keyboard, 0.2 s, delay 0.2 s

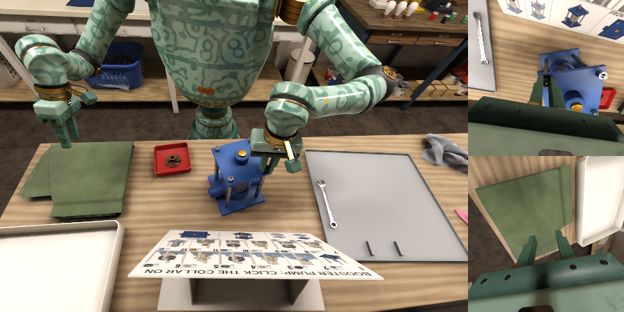R -413 489 387, -7 94 -33, 11 -33 -94, 38. L 124 468 311, 1 100 0, -100 1 1, 12. Base. Camera 660, 6 81 59, 100 -8 0

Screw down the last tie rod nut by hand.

L> d1 e23 x12
